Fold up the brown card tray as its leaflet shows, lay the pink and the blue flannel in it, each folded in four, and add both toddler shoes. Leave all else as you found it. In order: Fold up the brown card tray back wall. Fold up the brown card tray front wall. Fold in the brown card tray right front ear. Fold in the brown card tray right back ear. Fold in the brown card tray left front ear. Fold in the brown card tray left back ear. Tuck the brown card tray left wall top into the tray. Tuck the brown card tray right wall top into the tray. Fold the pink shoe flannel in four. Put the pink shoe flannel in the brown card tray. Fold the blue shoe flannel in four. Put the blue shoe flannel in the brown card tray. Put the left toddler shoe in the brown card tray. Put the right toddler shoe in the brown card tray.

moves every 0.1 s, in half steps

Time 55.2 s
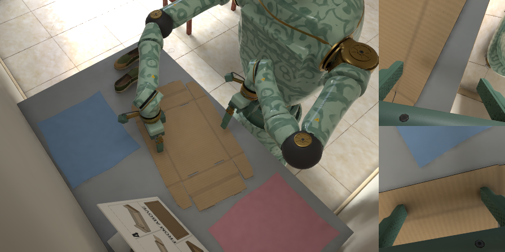C558 R474732381499600500455499589110e479669453 L545724394477596482574529560110e572661334

R515508504498494499500
R518506506497492498500
R520508507498490496500
R518508506500492497500
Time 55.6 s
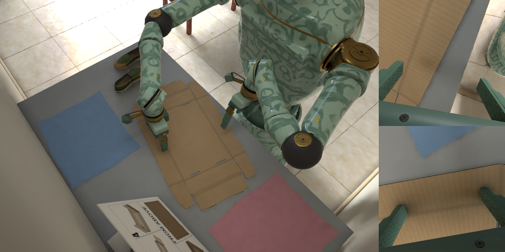C558 R477732382499600500450499586110e478669454 L545724394477596482574529560110e572661334

R518508506498492499500
R518508506497492498500
R517508508498492496500
R518508506498492496500
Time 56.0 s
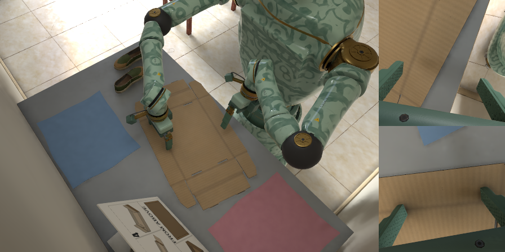C558 R480732383499600500444500583110e478669455 L545724394477596482574529560110e572661334

R520508507498492496500
R520508507498492496500
R518508506498492496500
R518508506497494498500
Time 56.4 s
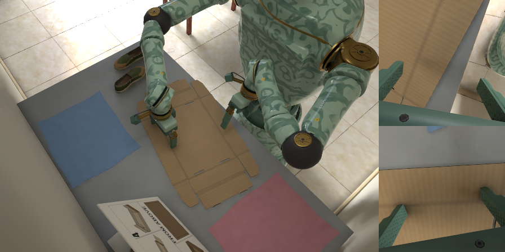C558 R483732384499600500439500579110e477669456 L545724394477596482574529560110e572661334

R516508505497494498500
R512510504
hold
hold
